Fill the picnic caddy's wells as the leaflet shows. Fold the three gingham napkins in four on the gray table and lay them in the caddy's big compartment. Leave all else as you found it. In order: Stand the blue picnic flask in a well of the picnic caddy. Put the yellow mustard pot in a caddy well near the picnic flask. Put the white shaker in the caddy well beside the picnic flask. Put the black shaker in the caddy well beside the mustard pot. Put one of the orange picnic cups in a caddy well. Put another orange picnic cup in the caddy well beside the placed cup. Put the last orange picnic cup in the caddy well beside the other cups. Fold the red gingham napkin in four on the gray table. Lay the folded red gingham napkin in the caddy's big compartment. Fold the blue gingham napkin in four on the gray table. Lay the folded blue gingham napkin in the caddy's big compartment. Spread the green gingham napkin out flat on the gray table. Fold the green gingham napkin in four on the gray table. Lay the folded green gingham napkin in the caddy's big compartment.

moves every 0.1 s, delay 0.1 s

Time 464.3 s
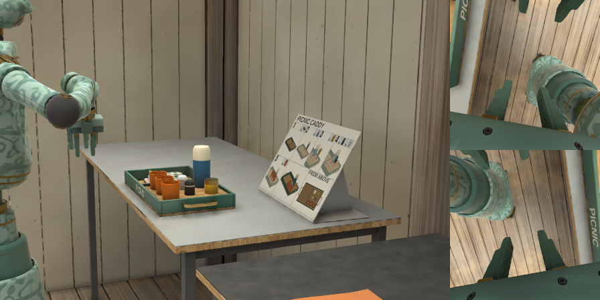C511 R387607751493599516593500537039e391560670 L376606777509597478407500463039e349587849

hold
hold
hold
hold
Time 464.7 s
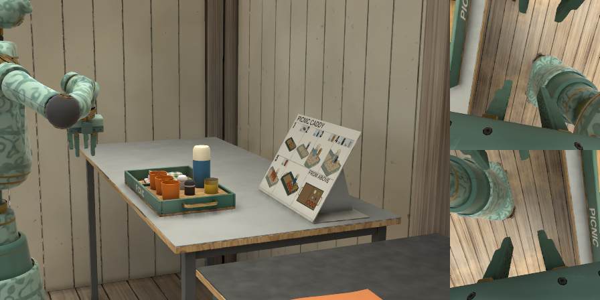C511 R387607751493599516593500537039e391560670 L376606777509597478407500463039e349587849

done
